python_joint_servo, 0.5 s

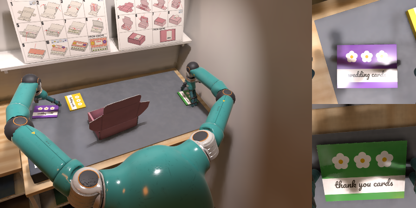R joints 91 82 -66 65 -91 86 7, 574 -530 22, -1 -11 -99, -100 3 0, 126, tips 0 -77 144, 12 76 145, -12 77 145. L joints 116 60 -91 54 -76 64 -92, 739 308 71, 33 -9 -94, -34 -94 -3, 126, tips 0 84 140, 12 -82 142, -12 -82 142. Torso joints 373. Base. Camera -293 276 1024, 60 -40 -69, -44 -89 13
right.servo_j([1.592, 1.426, -1.149, 1.126, -1.591, 1.503, 0.120])
right.gripper.move(0.126)
right.move_thumb(0.000, -0.077, 0.144)
right.move_index(0.012, 0.076, 0.145)
right.move_middle(-0.012, 0.077, 0.145)
left.servo_j([2.025, 1.052, -1.593, 0.943, -1.326, 1.115, -1.606])
left.gripper.move(0.126)
left.move_thumb(0.000, 0.084, 0.140)
left.move_index(0.012, -0.082, 0.142)
left.move_middle(-0.012, -0.082, 0.142)
torso.move(0.373)
base.move(0.000, 0.000, 0.000)

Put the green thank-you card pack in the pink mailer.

right.servo_j([1.590, 1.428, -1.149, 1.127, -1.590, 1.500, 0.118])
right.gripper.move(0.110)
right.move_thumb(0.000, -0.069, 0.147)
right.move_index(0.012, 0.060, 0.148)
right.move_middle(-0.012, 0.061, 0.149)
left.servo_j([2.025, 1.051, -1.593, 0.941, -1.326, 1.116, -1.606])
left.move_thumb(0.000, 0.084, 0.141)
left.move_index(0.012, -0.083, 0.142)
